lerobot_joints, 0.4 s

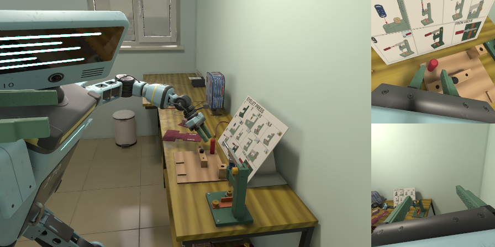R joints 29 77 77 130 -77 74 21, 332 -392 1317, 93 37 -7, 37 -93 2, 110. L joints 119 73 -101 92 -85 39 -7, 610 436 869, 58 -27 -77, -40 -92 2, 39. Torso joints 367. Base. Camera 512 -693 1431, -1 92 -40, 100 1 1
{"right_j1.pos": 28.6, "right_j2.pos": 77.2, "right_j3.pos": 77.3, "right_j4.pos": 129.9, "right_j5.pos": -77.1, "right_j6.pos": 73.6, "right_j7.pos": 20.6, "right_grip.pos": 100, "left_j1.pos": 119.2, "left_j2.pos": 73.2, "left_j3.pos": -100.9, "left_j4.pos": 92.3, "left_j5.pos": -84.8, "left_j6.pos": 38.9, "left_j7.pos": -7.3, "left_grip.pos": 35, "t1.pos": 367.2, "forward.pos": 0.0, "left.pos": 0.0, "turn_left.pos": 0.0}

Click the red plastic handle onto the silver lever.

{"right_j1.pos": 28.6, "right_j2.pos": 77.1, "right_j3.pos": 77.3, "right_j4.pos": 130.0, "right_j5.pos": -77.1, "right_j6.pos": 73.6, "right_j7.pos": 20.6, "right_grip.pos": 100, "left_j1.pos": 117.6, "left_j2.pos": 71.2, "left_j3.pos": -101.2, "left_j4.pos": 90.2, "left_j5.pos": -85.4, "left_j6.pos": 37.0, "left_j7.pos": -7.4, "left_grip.pos": 35, "t1.pos": 367.2, "forward.pos": 0.2, "left.pos": 0.0, "turn_left.pos": 0.0}
